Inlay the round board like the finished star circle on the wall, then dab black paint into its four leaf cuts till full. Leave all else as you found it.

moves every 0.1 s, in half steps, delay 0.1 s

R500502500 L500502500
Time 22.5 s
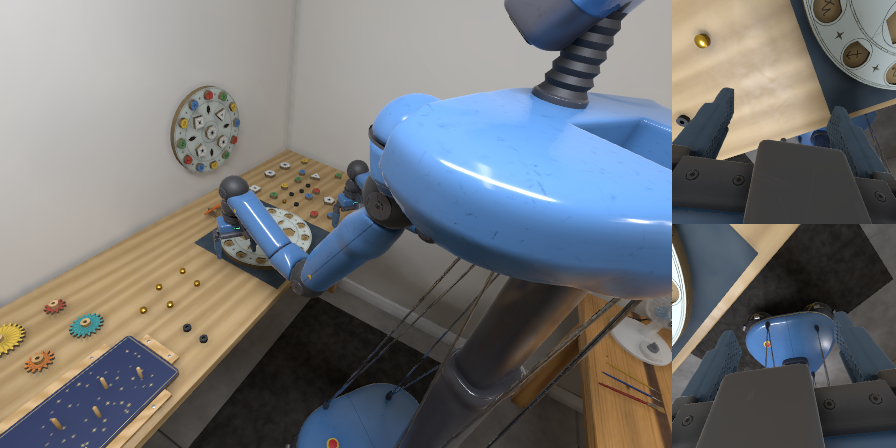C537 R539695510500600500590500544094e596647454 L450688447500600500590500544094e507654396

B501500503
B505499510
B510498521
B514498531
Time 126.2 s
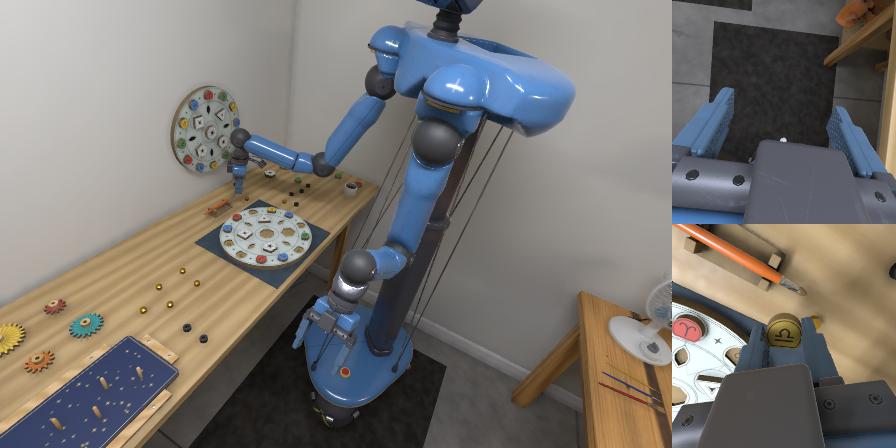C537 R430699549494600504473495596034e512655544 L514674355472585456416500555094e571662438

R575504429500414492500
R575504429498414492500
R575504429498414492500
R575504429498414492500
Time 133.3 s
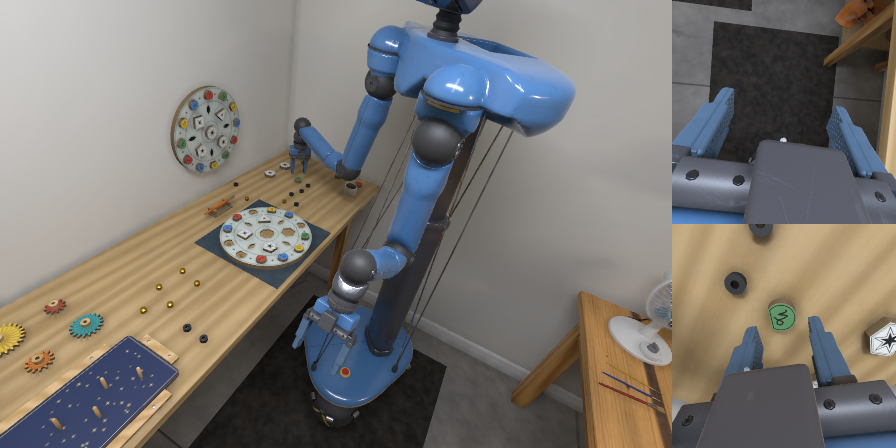C537 R485706614500600500404500474047e537661555 L514674355471585456416500555094e571662438

hold
hold
R502510500500502500500
R504520500
R502528498500502500500
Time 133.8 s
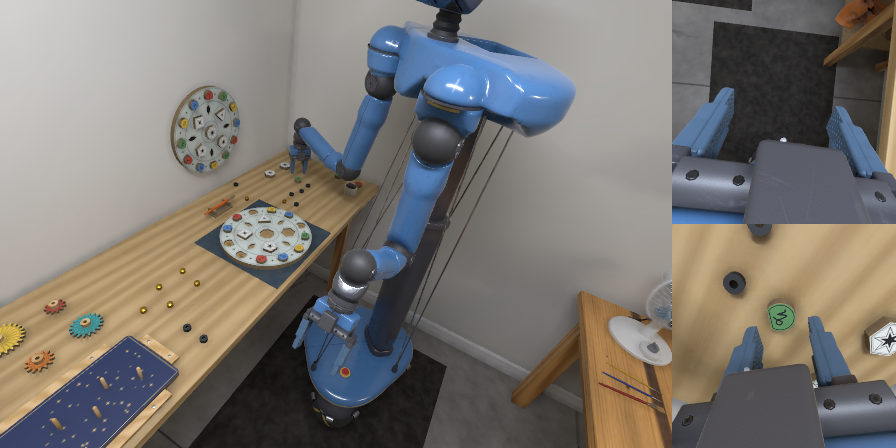C537 R485707614500600500403500474047e537661555 L514674355472585456416500555094e571662438

R500532500
R500532500
R500530500
R500524500
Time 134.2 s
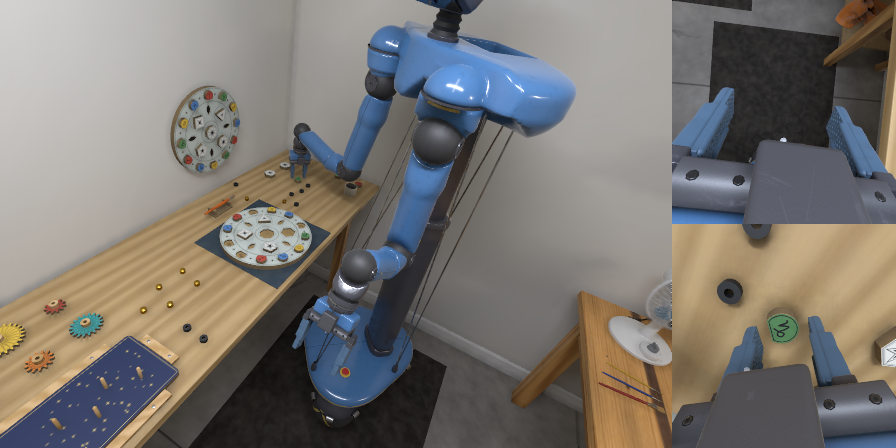C537 R485712614500600500403500475047e538661554 L514674355471585456416500555094e571662438

R500516500
R500508500
hold
hold
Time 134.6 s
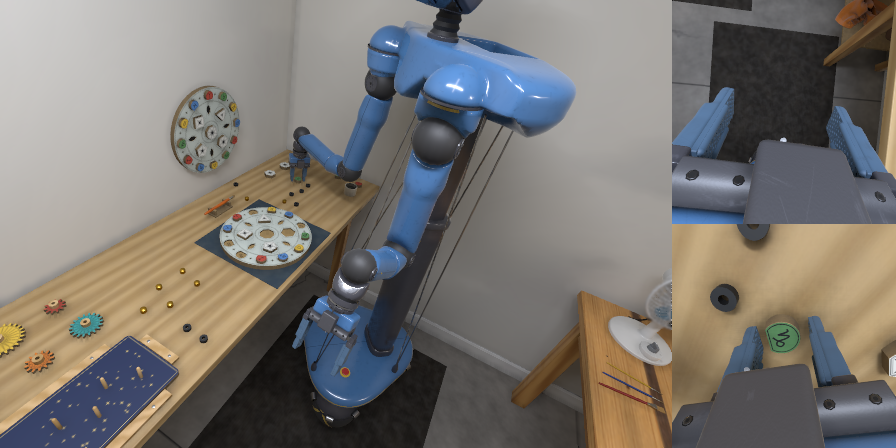C537 R485716614500600500403500475047e538661554 L514674355472585456416500555094e571662438

R500502500500502500470
hold
R500502500500500500500
hold
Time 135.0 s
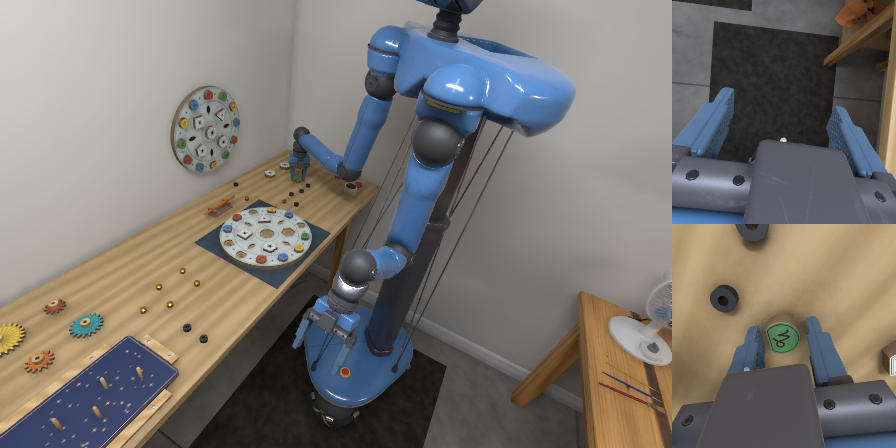C537 R485716614500600500403500476036e538661554 L514674355472585456416500555094e571662438

hold
hold
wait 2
R500490500
R500476496
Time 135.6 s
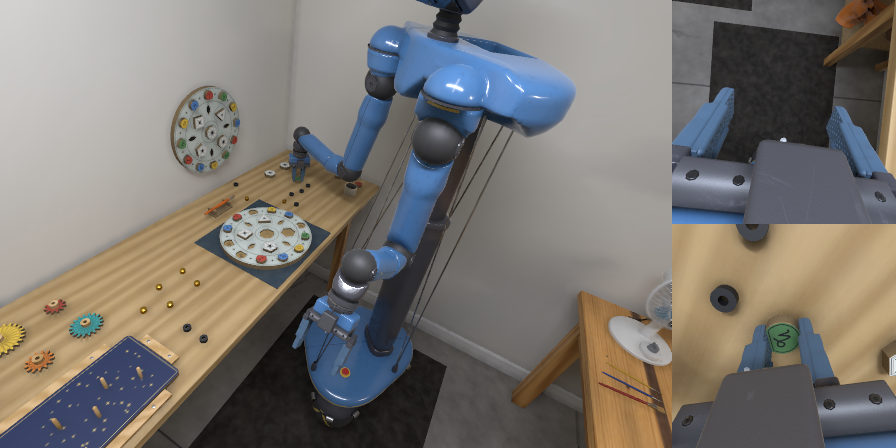C537 R485716614500600500403500476029e538661554 L514674355472585456416500555094e571662438

R496462484500496500500
R493450468500494500500
R485448442500490500500
R479452416500486500500
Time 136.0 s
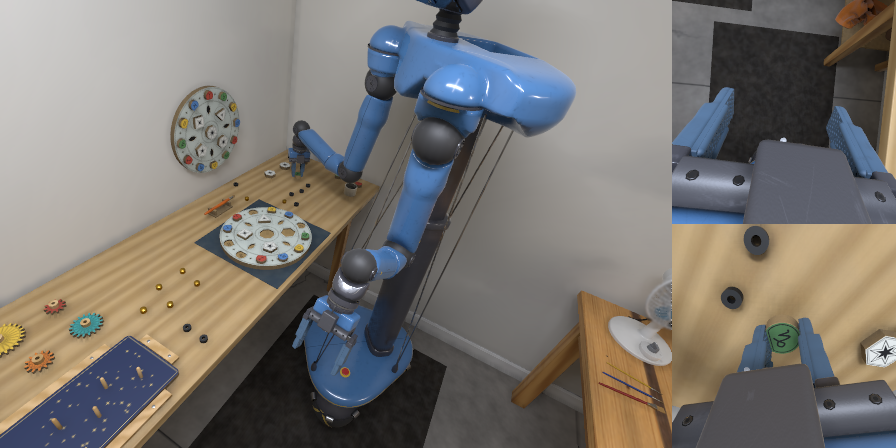C537 R484706609500600501404500472029e539661552 L514674355472585456416500555094e571662438

R474466396498482500500
R470482383498480500500
R468496377498478500500
R468502375498478500500
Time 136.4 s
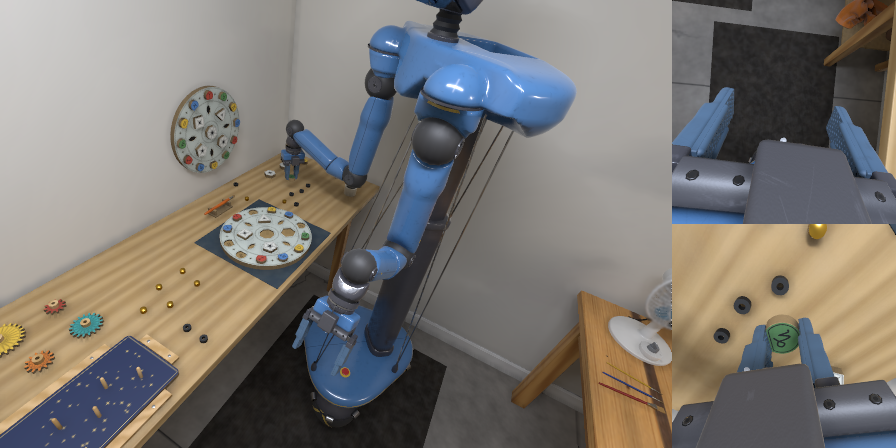C537 R478699589500600501408500461029e543662546 L514674355472585456416500555094e571662438

R468504375498478500500
R468504375498478500500
R468504375498478500500
R466504375498478500500
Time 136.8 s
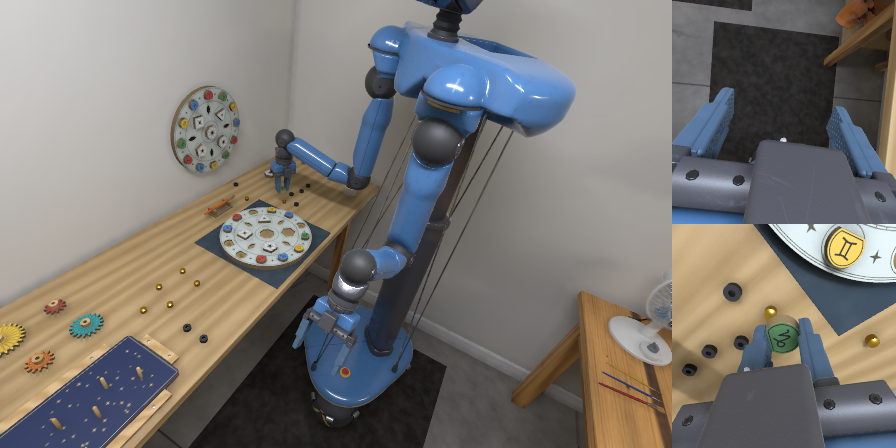C537 R471699558500600501417501444029e546662543 L514674355472585456416500555094e571662438

R466504375498478502500
R466504373498478502500
R466502373498478500500
R466502373498478500500
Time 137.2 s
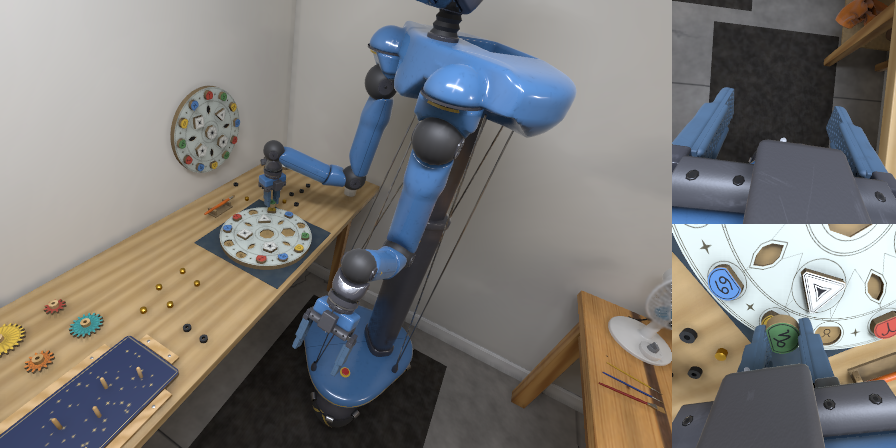C537 R463699531500600501428500431029e541662541 L514674355472585456416500555094e571662438

R466504373498478500500
R466504375498478500500
R466508375498478500500
R466514375498478500500
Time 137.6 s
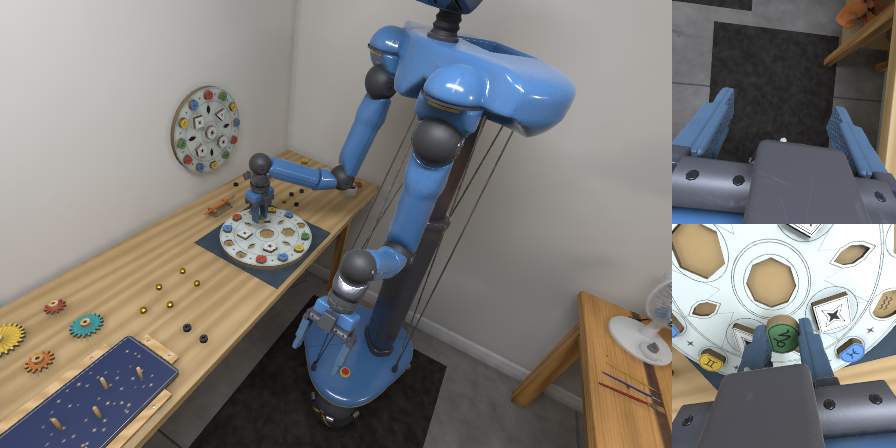C537 R456700504500600501440500420029e530660535 L514674355472585456416500555094e571662438

R468520379500480500500
R470526387500482502500
R476528410498484502500
R483526436498488500500
